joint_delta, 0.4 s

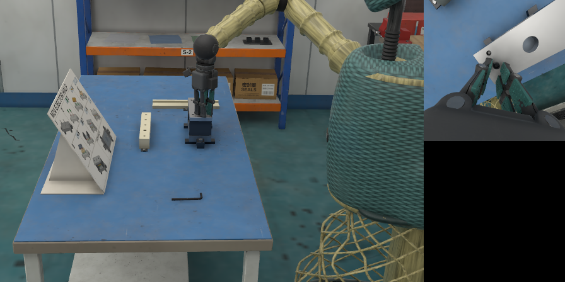R joints 125 45 60 119 -71 -76 -79, 630 -161 134, 0 0 -100, -58 -81 0, 20. Torso joints 519. Base. Camera 320 1801 922, 13 -90 -42, -99 -16 3

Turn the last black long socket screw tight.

R467526541503482466030500 B500500500
